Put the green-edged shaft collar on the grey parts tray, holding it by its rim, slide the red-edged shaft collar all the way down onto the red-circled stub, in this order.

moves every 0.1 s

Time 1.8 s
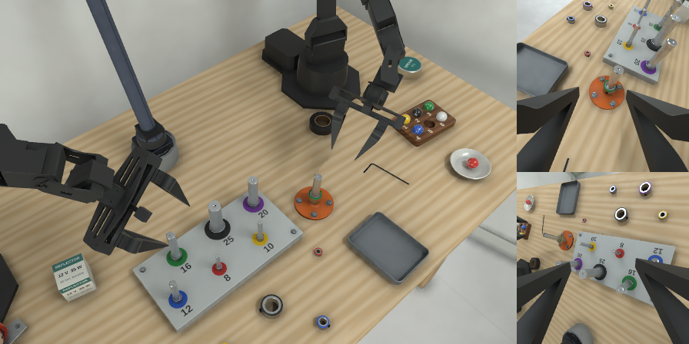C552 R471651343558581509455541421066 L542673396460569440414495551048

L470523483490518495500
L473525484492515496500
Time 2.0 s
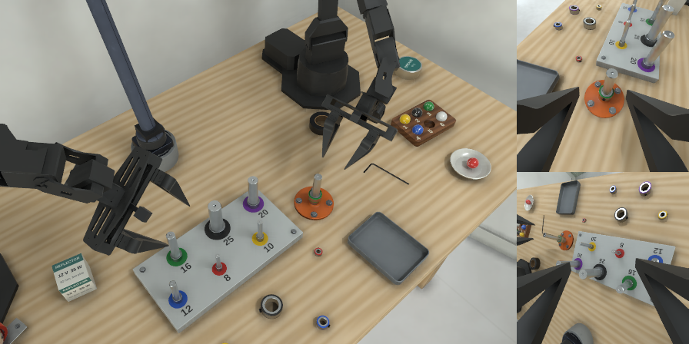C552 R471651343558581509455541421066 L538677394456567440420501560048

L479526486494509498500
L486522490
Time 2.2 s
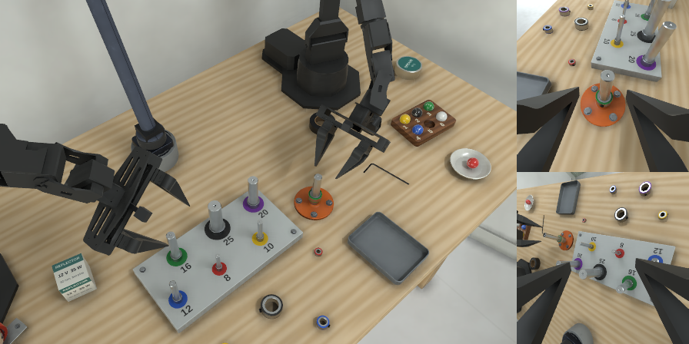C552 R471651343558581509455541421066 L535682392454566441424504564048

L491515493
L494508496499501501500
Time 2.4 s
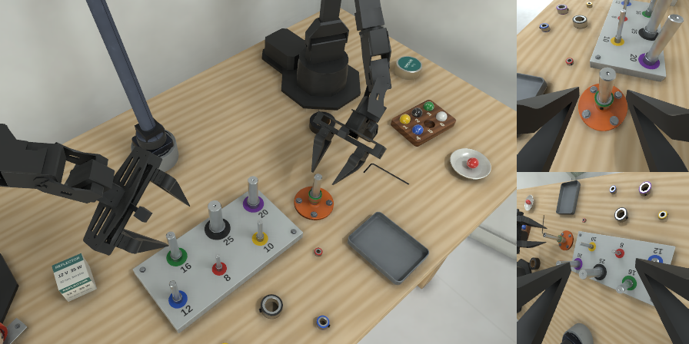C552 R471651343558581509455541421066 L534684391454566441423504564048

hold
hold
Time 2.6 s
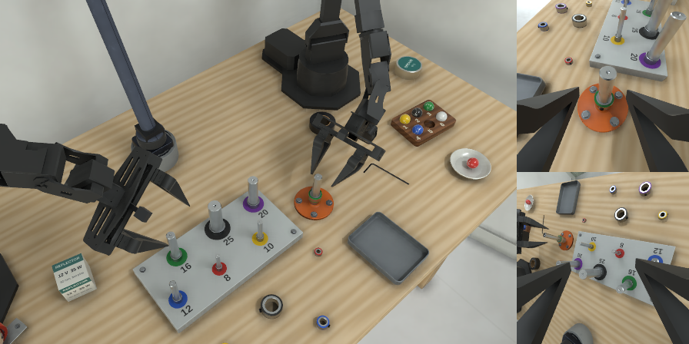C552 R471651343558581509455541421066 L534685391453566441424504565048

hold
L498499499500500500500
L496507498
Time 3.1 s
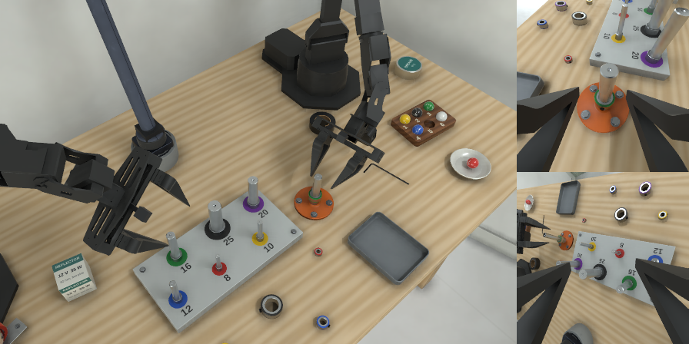C552 R471651343558581509455541421066 L533687390454566441424504564048

L491522493501500499500
L492516492
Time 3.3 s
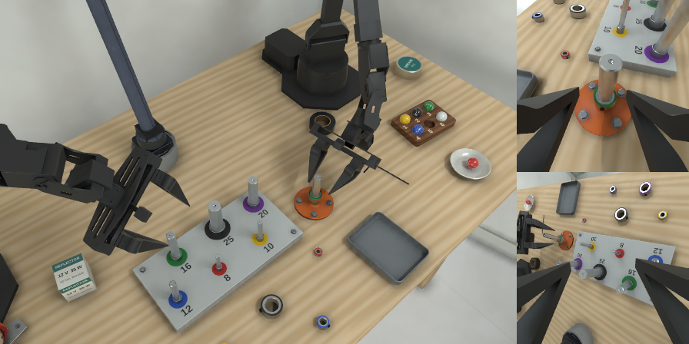C552 R471651343558581509455541421066 L532691389454567442424504565048

L495509491499500500500
hold
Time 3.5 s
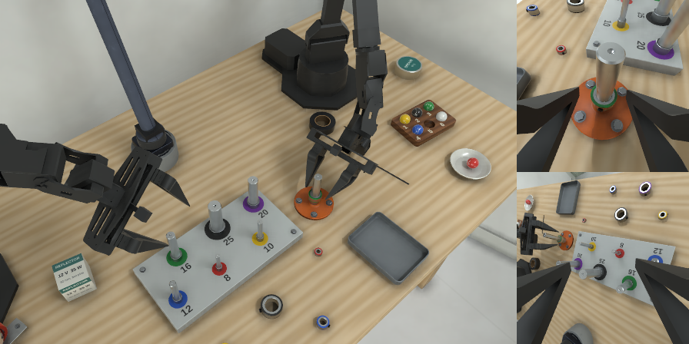C552 R471651343558581509455541421066 L531694389454568442424503564048

L498498492
hold
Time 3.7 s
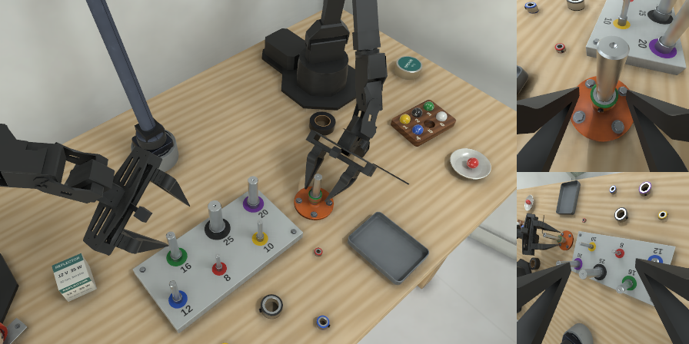C552 R471651343558581509455541421066 L531695389454568443423503564048

L499494493497500499460
L499494494497500499460
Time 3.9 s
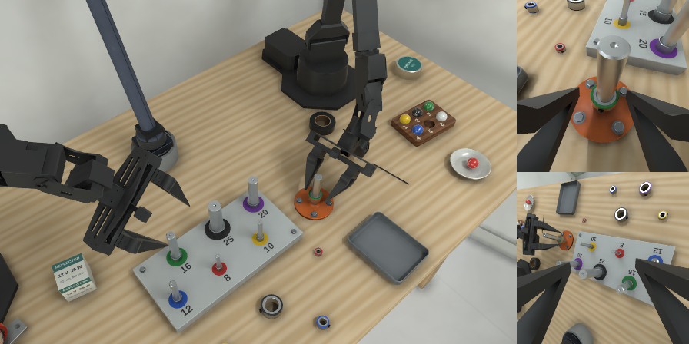C552 R471651343558581509455541421066 L531695389454568442423503564044

L499494494498500499460
L498494495498501500465
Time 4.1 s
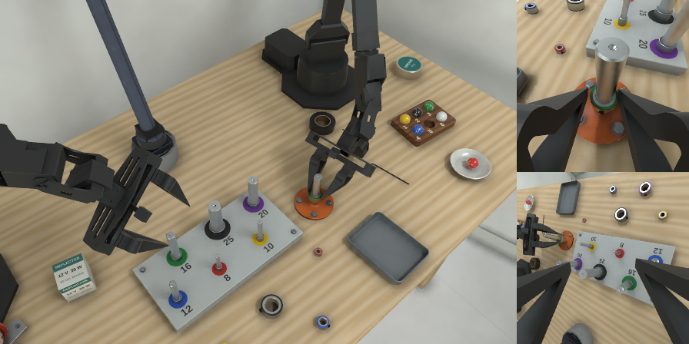C552 R471651343558581509455541421066 L531695388454568442423503564030

hold
hold
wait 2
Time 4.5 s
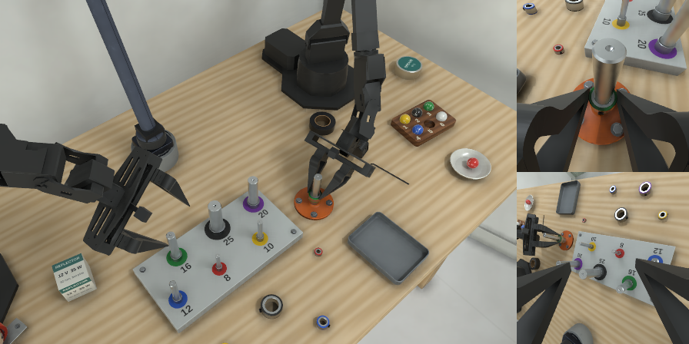C552 R471651343558581509455541421066 L530695388454568443424503565027

L502480494497500500500
L502465493496500500500
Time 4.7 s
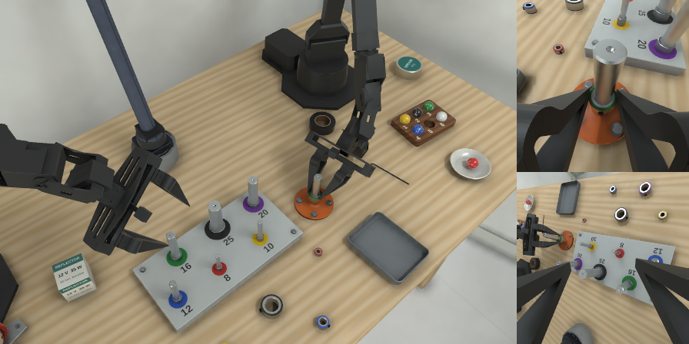C552 R471651343558581509455541421066 L530695388454568443424503564027

L502451493495500500500
L502444494
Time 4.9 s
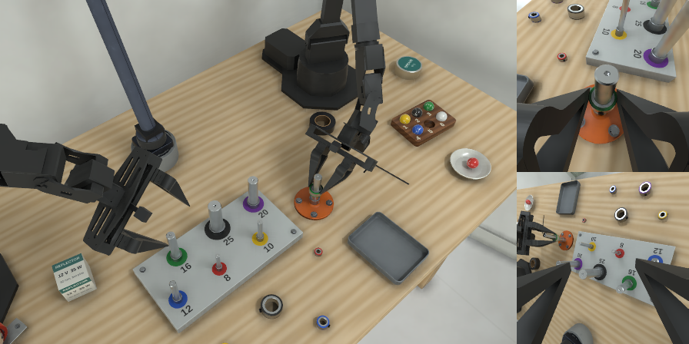C552 R471651343558581509455541421066 L531689388454568442423502564027

L502443494
L503444493495500499500
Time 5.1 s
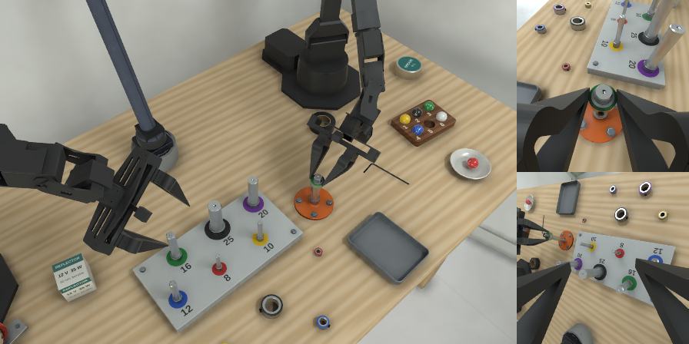C552 R471651343558581509455541421066 L531683388454567442423503564027

L508447489495498499500
L517453483495495499500
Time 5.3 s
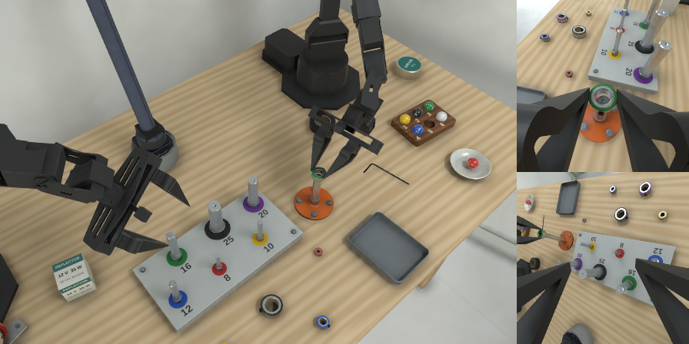C552 R471651343558581509455541421066 L531675387454567441423503563027

L530472472497490498500
L541493462499485498500
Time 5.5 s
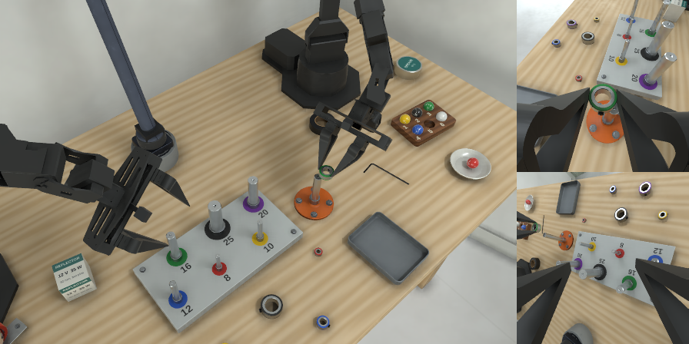C552 R471651343558581509455541421066 L535672384458567439420503559027

L548509455500482498500
L551518452500480498500
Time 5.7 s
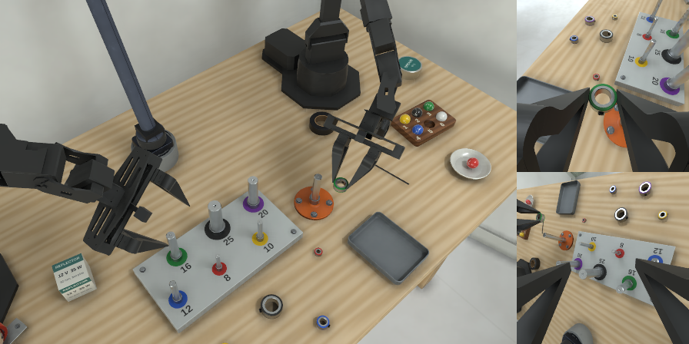C552 R471651343558581509455541421066 L540674379463568437416503554027

L553519451500480498500
L553518451500480498500
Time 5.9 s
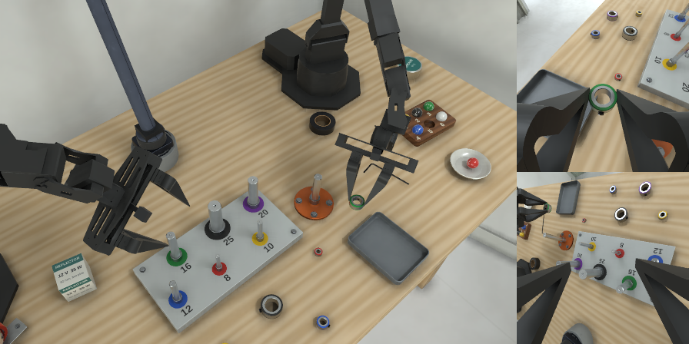C552 R471651343558581509455541421066 L550680371472570434410504543027

L552517454500481498500
L548517458499483498500
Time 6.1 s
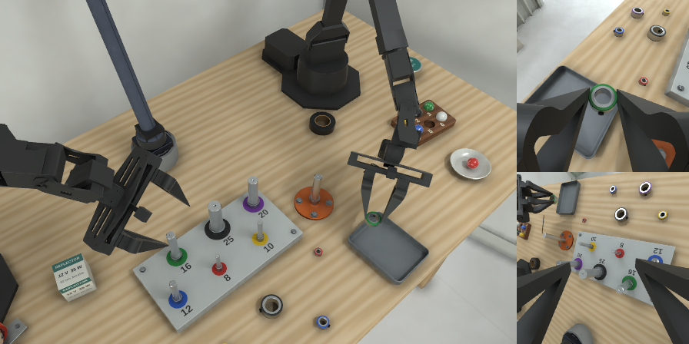C552 R471651343558581509455541421066 L557684364479571433406504533027

L539515467499487498500
L528513476498491498500
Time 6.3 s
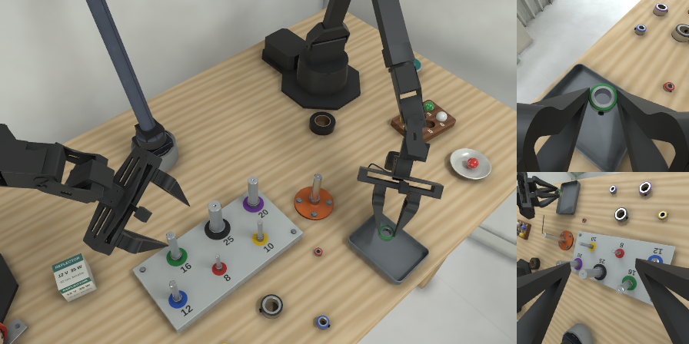C552 R471651343558581509455541421066 L563688360484572432404505527027

L518508484
L511503489
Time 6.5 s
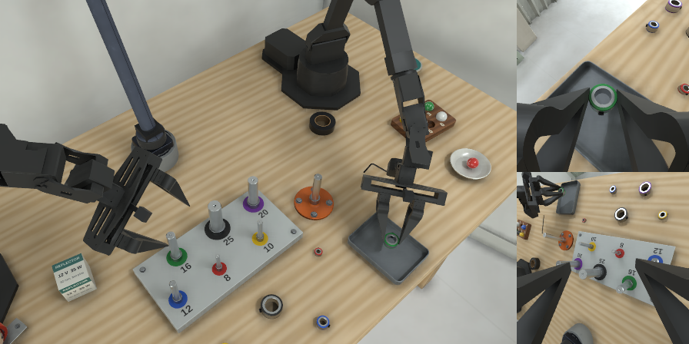C552 R471651343558581509455541421066 L565691359486572432403505525027

hold
hold
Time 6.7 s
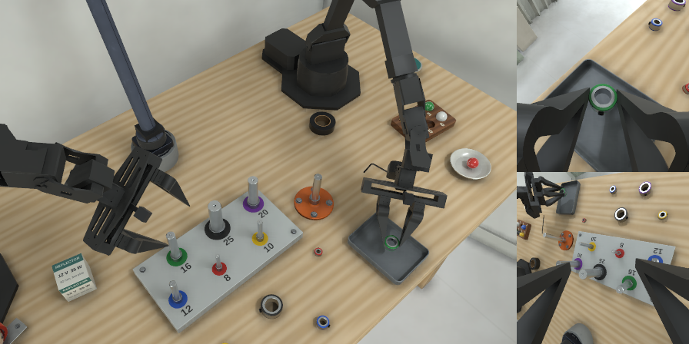C552 R471651343558581509455541421066 L565692358486572432403505525027

hold
hold
L503502496498499499500
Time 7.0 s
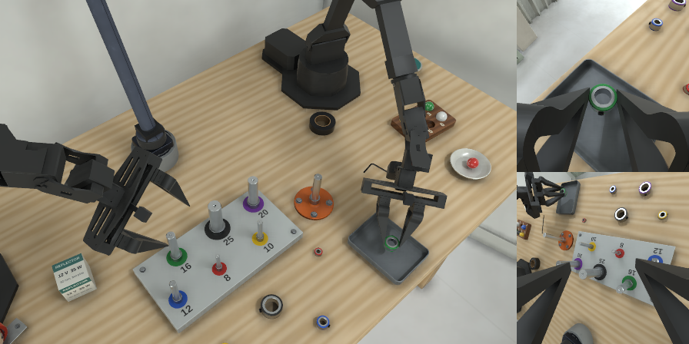C552 R471651343558581509455541421066 L565692358486572432403505525027

L501512499500500500500
L500517500
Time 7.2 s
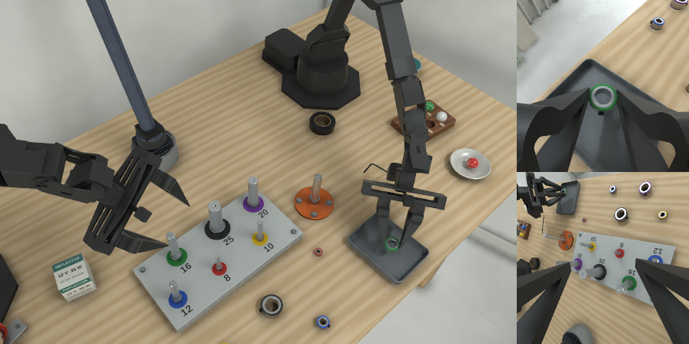C552 R471651343558581509455541421066 L565694358486572432403505525027

L499516501
L500511500
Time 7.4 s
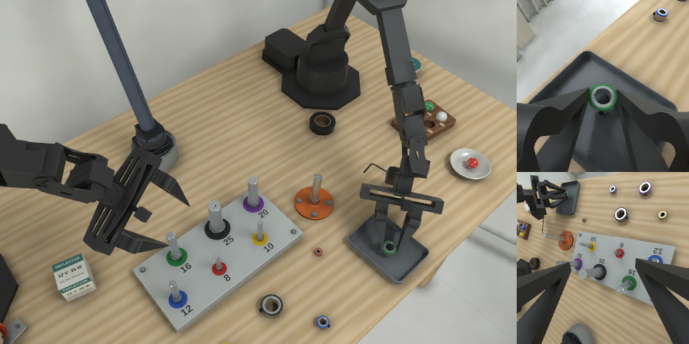C552 R471651343558581509455541421066 L565697358486573433403505525027

L501506499
L501502499
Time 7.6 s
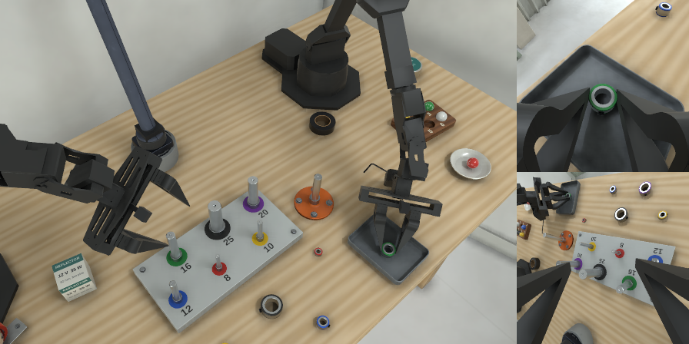C552 R471651343558581509455541421066 L565699359486573433403504525027

hold
L501499499
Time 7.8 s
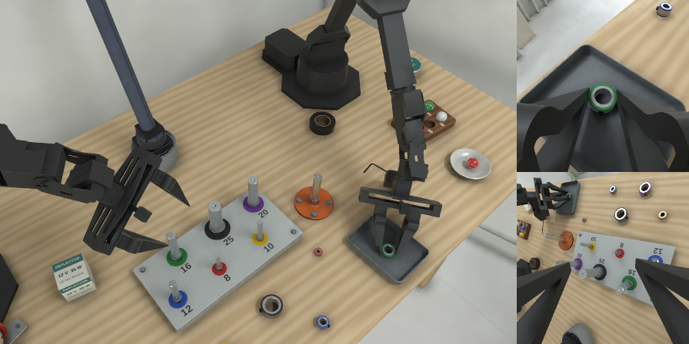C552 R471651343558581509455541421066 L565699358486572432403504525027

hold
L501499500500500499513
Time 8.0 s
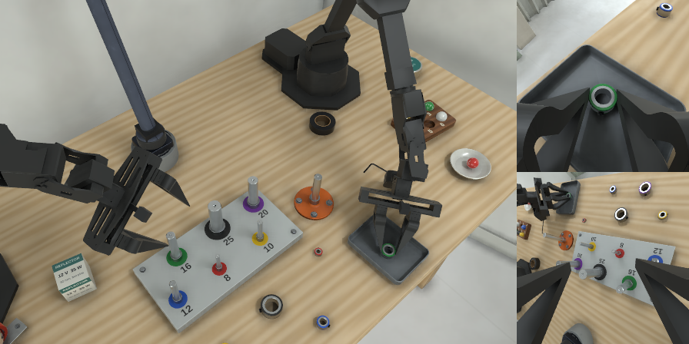C552 R471651343558581509455541421066 L565699358486572432403504525027

hold
hold
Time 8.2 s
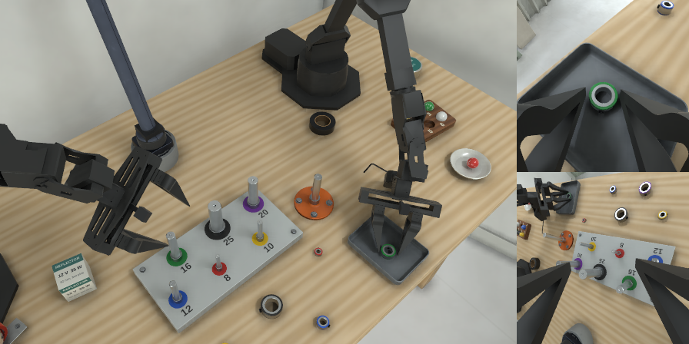C552 R471651343558581509455541421066 L565700358486573433403505525039

hold
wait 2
L499477495497500500500
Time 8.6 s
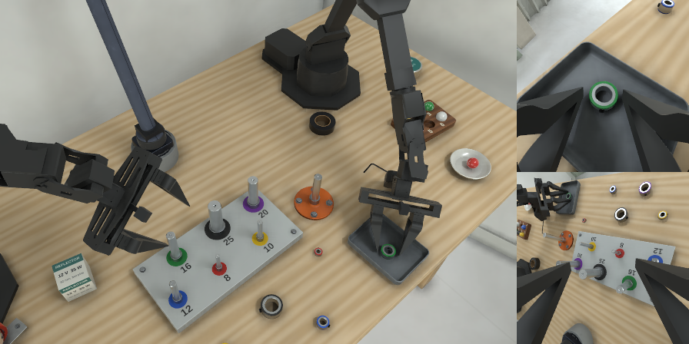C552 R471651343558581509455541421066 L565700359486573433403505525040

L496459492496501499496
L482446490497503498500
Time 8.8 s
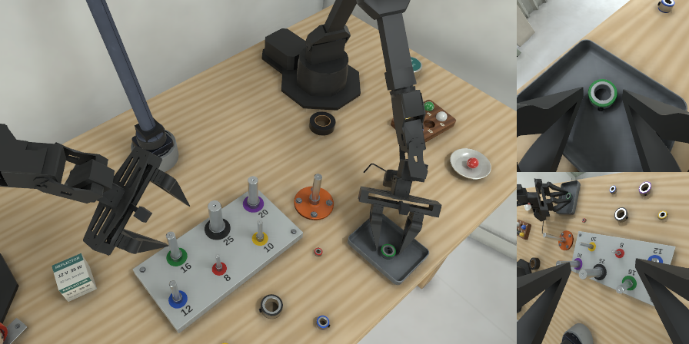C552 R471651343558581509455541421066 L565700359486573434403504525040

L464441487499505496500
L442452488503509495500
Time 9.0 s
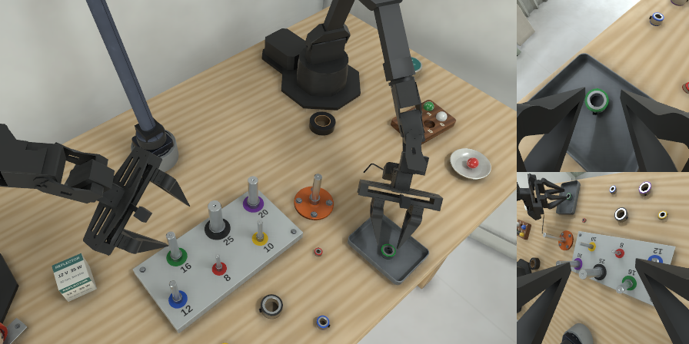C552 R471651343558581509455541421066 L562693358486574435403502524036

L428466490505511494500
L425480493507512493500
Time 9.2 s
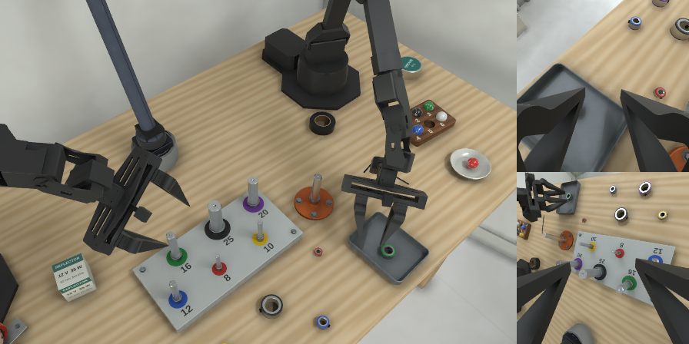C552 R471651343558581509455541421066 L551689358484578439404502528036

L430490494508511494500
L446496494506509495500
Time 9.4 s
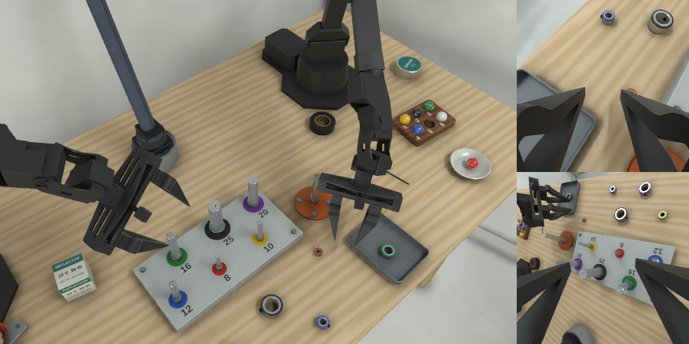C552 R471651343558581509455541421066 L539689358483582445406502533036

L464503494504506496500
L482505494
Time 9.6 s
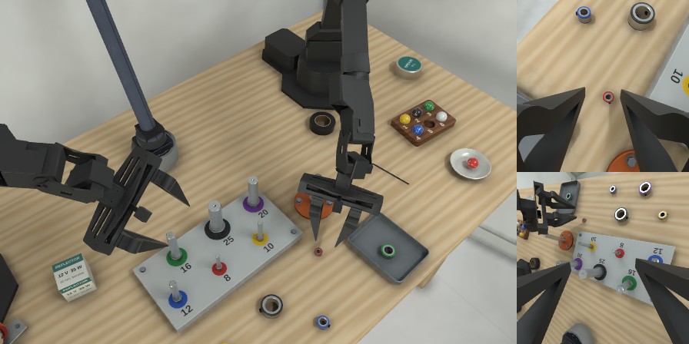C552 R471651343558581509455541421066 L532690358482585450407503537036

L492502493
L497497492
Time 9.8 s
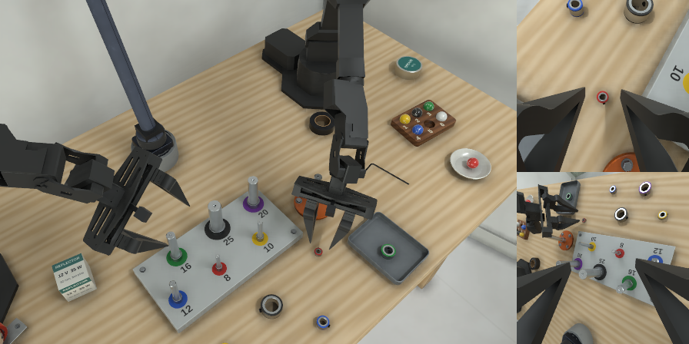C552 R471651343558581509455541421066 L531693358483586451408503538036

hold
hold
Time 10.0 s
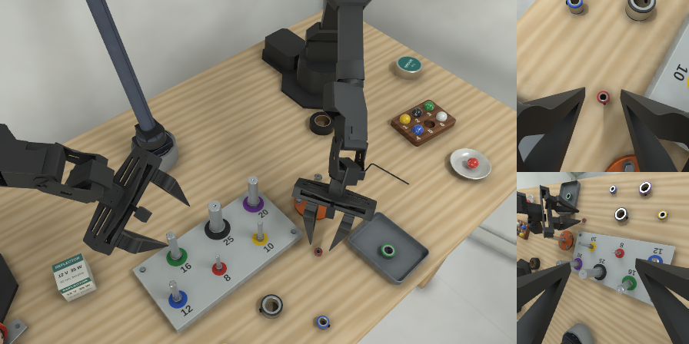C552 R471651343558581509455541421066 L531693358483586451408504538036

hold
L497499495
L498507498497501500500
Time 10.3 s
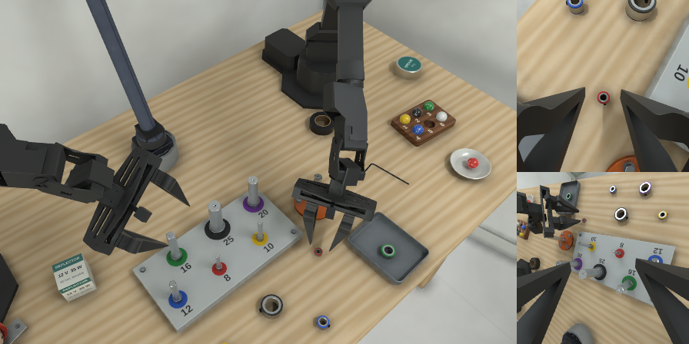C552 R471651343558581509455541421066 L531693357483586451408504538036

L498512499
L498514501
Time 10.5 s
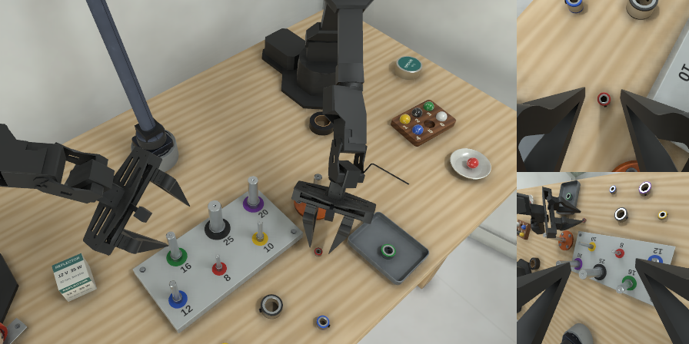C552 R471651343558581509455541421066 L531695357483585450408504539036

L498510500
L498505498
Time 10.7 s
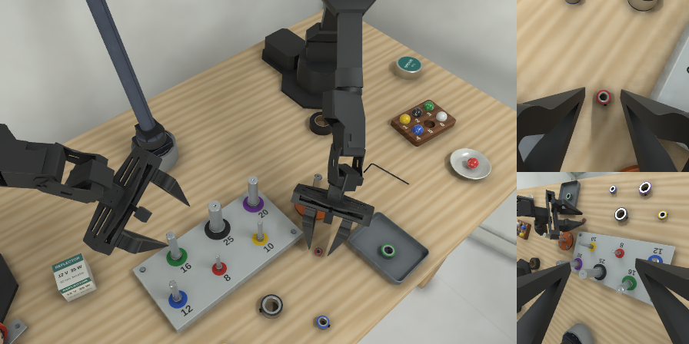C552 R471651343558581509455541421066 L531699358483585450408504539036

L498501498
hold
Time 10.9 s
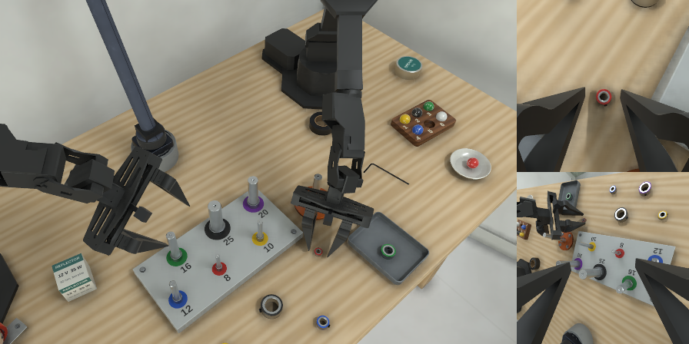C552 R471651343558581509455541421066 L531700357483585450408504539036

hold
L498496498499501500464
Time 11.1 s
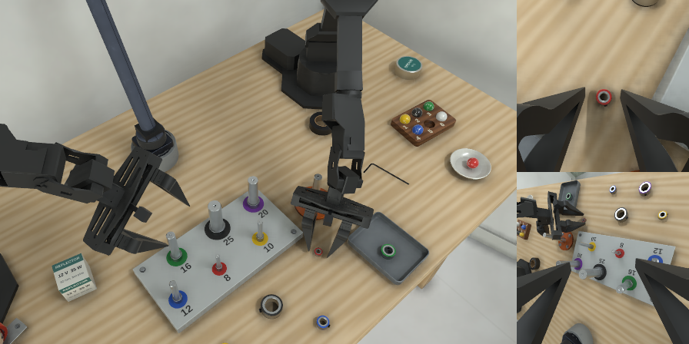C552 R471651343558581509455541421066 L531700357483585450408504538036

hold
hold
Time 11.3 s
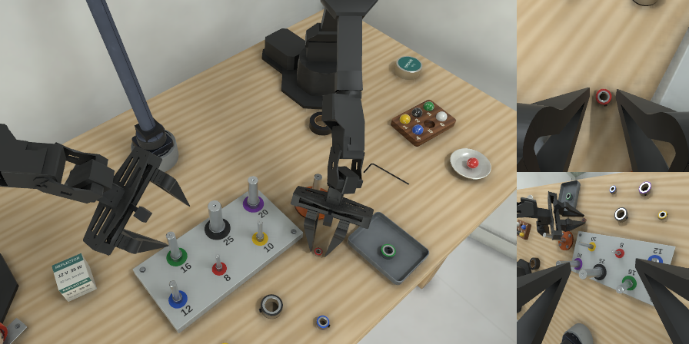C552 R471651343558581509455541421066 L530700358483585450408504539022

hold
hold
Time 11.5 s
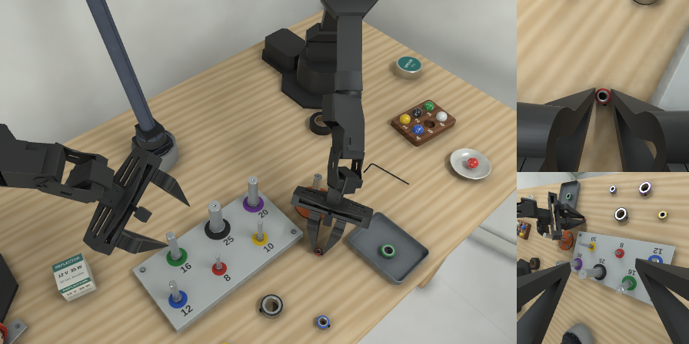C552 R471651343558581509455541421066 L530700358483585451408504539015

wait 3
R493489492501502497500 L499477494496501500500
R484488483500505497500 L497459491495502501500
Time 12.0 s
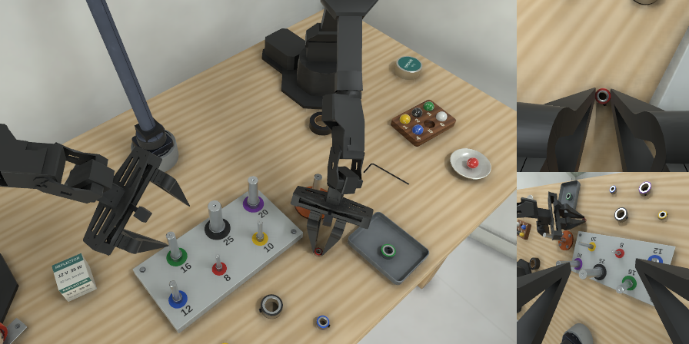C552 R471651343558581509454541421066 L530700358483585451408504539015

R473487473500507497500 L489442489494505501500
R468488468500509497500 L480431485494510501500
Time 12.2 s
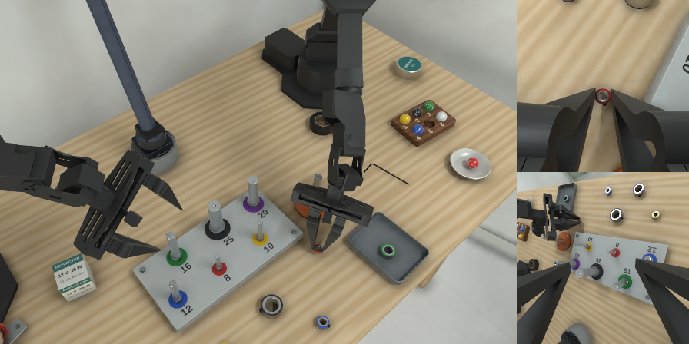C552 R468651341558581508453541422066 L530698358482586452408503540015

R470491472500508497500 L468442485495515500500
R475493478500506498500 L456458486497520500500
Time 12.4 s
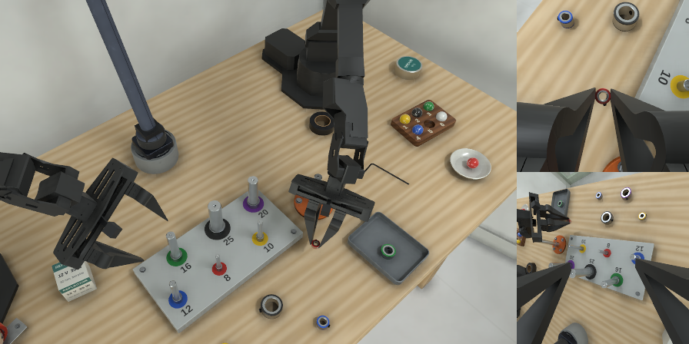C552 R462650335559581504449541424066 L527689356478585452411503546015

R483493486500504498500 L450467487497523499500
R489493491 L448472487497524500500
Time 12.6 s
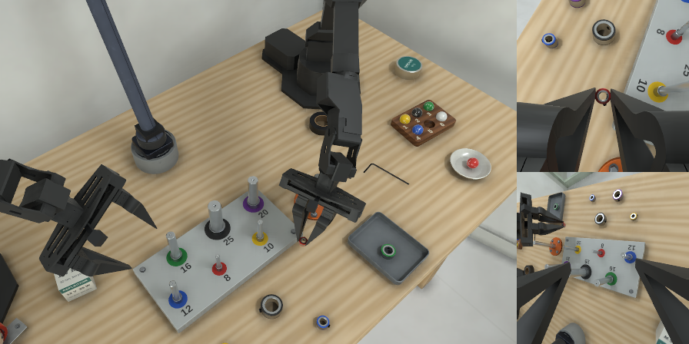C552 R459650332559581503447541426066 L520684355473585455417504556015

L449476487498524500500
R497493497 L449476487498524500500
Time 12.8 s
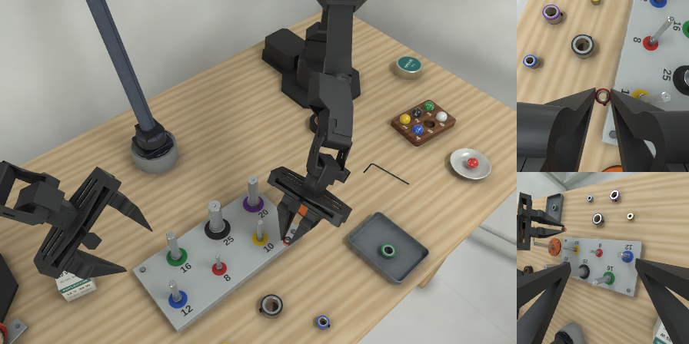C552 R458650332559581502446541426066 L512682353468585459426504567015

L449475486498524500500
L449475486498524500500
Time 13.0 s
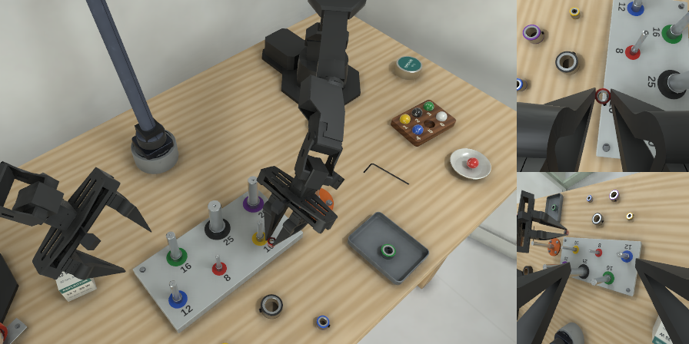C552 R458651331559581502446541426066 L507681352464585462432504573015

L450473486497524501500
L451473487497524501500
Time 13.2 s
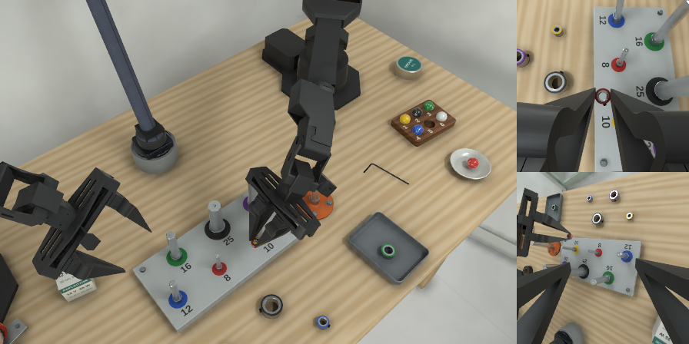C552 R458651331559581502446541426066 L498678350459586469445504583015

L453475488497523501500
L455480490498521501500
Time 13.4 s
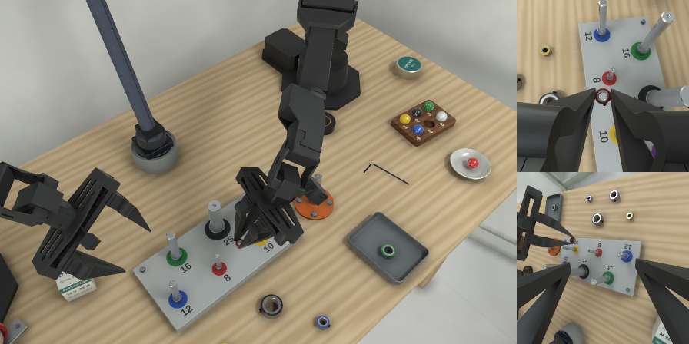C552 R458651331559581502446541426066 L491676348455586474456504590015

L464489492498516501500
L475498495497510501500
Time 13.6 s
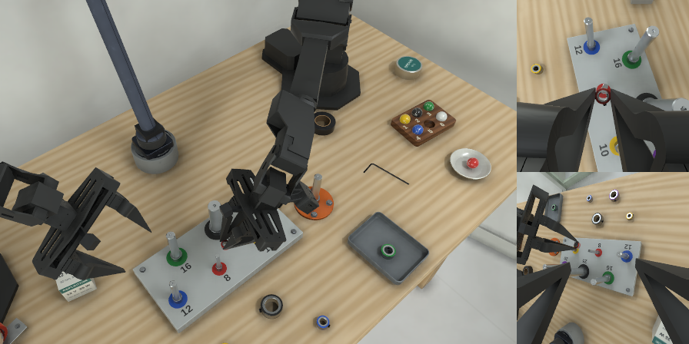C552 R458651331559581502446541426066 L485675347453586479465504594015

L486501496
L492498495
